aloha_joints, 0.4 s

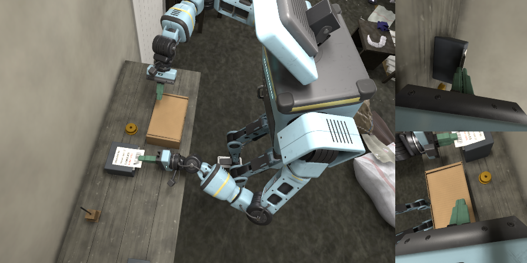R joints 111 37 -100 99 -81 52 -20, 519 -74 165, 11 49 -86, 98 -21 0, 0. L joints 31 25 -34 104 -30 -33 147, 586 172 82, 97 -15 -17, 17 -4 99, 0. Torso joints 458. Base. Camera 472 516 1022, -11 -44 -89, -99 4 10
[0.546, 0.441, -0.596, 1.821, -0.526, -0.584, 2.571, 0.00, 1.932, 0.653, -1.737, 1.736, -1.416, 0.905, -0.353, 0.00, 0.458, 0.000, 0.000, 0.000]

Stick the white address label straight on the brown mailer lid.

[0.555, 0.474, -0.601, 1.904, -0.462, -0.651, 2.529, 0.00, 1.932, 0.652, -1.737, 1.736, -1.416, 0.905, -0.353, 0.00, 0.458, 0.000, 0.000, 0.000]
